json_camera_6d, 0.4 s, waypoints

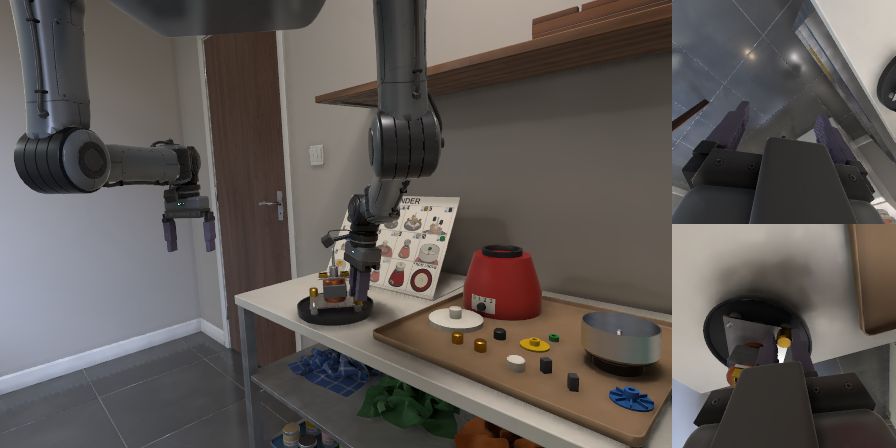R 54 170 959, -8 98 19, 42 20 -89, 22. L -359 55 976, 5 99 14, 98 -2 -20, 94. Base. Camera 365, -5 -99 -14
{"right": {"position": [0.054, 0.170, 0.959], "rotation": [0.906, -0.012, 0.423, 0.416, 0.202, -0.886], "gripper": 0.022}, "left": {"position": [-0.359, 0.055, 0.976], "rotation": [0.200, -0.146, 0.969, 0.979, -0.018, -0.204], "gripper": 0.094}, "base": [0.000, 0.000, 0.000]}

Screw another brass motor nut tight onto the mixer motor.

{"right": {"position": [0.053, 0.176, 0.961], "rotation": [0.963, -0.010, -0.268, -0.263, 0.147, -0.953], "gripper": 0.016}, "left": {"position": [-0.359, 0.055, 0.976], "rotation": [0.200, -0.146, 0.969, 0.979, -0.018, -0.204], "gripper": 0.094}, "base": [0.000, 0.000, 0.000]}
